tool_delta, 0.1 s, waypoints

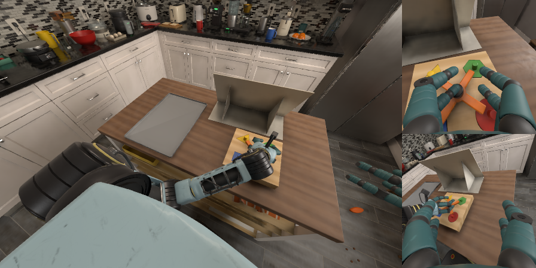R 431 320 125, -12 47 87, 96 29 -2, 112, tips 19 -66 131, 19 66 131, -19 66 131, -19 -66 131. L 269 477 311, 51 58 63, 77 1 -64, 35, tips 19 26 131, 19 -26 131, -19 -25 131, -19 25 131. Base. Head 35 51. Camera 1433, 0 78 63, 100 0 0

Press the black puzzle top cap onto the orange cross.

R501501501500500500500 L505498495500499498501t500500500i500501501m500499501r500500500 B500500500 E498500
